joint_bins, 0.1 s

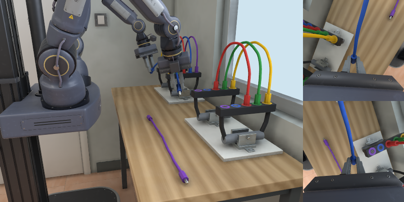R joints -1 23 1 113 -21 31 -57, 466 -176 168, 25 18 -95, 94 -30 20, 15. L joints 9 19 8 115 -23 33 -56, 447 211 170, 24 -16 -96, -92 -35 -17, 15. Torso joints 503. Base. Camera 185 -989 376, 20 93 -30, 98 -22 -1

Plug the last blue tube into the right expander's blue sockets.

150 124 138 126 146 129 105 1 121 129 131 129 132 121 140 1 128 128 128 128
